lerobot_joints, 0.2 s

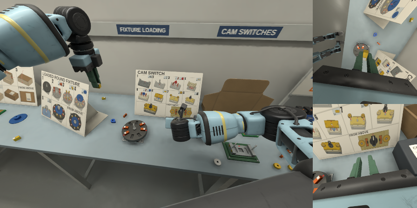R joints 84 41 -99 114 14 -85 -78, 534 -214 93, 78 -23 -58, -28 -96 0, 20. L joints 118 15 -89 55 99 -102 -65, 585 136 333, 2 1 -100, 96 -28 1, 13. Torso joints 499. Base. Head -12 40. Camera 122 -18 573, 75 -16 -64, -21 -98 0
{"right_j1.pos": 84.1, "right_j2.pos": 41.1, "right_j3.pos": -98.7, "right_j4.pos": 114.3, "right_j5.pos": 14.0, "right_j6.pos": -85.4, "right_j7.pos": -77.9, "right_grip.pos": 18, "left_j1.pos": 117.8, "left_j2.pos": 15.2, "left_j3.pos": -89.2, "left_j4.pos": 55.4, "left_j5.pos": 98.9, "left_j6.pos": -102.1, "left_j7.pos": -64.9, "left_grip.pos": 12, "t1.pos": 498.6, "forward.pos": 0.0, "left.pos": 0.0, "turn_left.pos": 0.0, "pan.pos": -12.0, "tilt.pos": 39.9}

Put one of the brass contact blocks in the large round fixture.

{"right_j1.pos": 84.1, "right_j2.pos": 41.0, "right_j3.pos": -98.7, "right_j4.pos": 114.3, "right_j5.pos": 14.0, "right_j6.pos": -85.4, "right_j7.pos": -77.9, "right_grip.pos": 18, "left_j1.pos": 117.8, "left_j2.pos": 15.2, "left_j3.pos": -89.2, "left_j4.pos": 55.3, "left_j5.pos": 98.9, "left_j6.pos": -102.2, "left_j7.pos": -64.9, "left_grip.pos": 0, "t1.pos": 498.6, "forward.pos": 2.6, "left.pos": -25.4, "turn_left.pos": 2.1, "pan.pos": -12.0, "tilt.pos": 39.9}
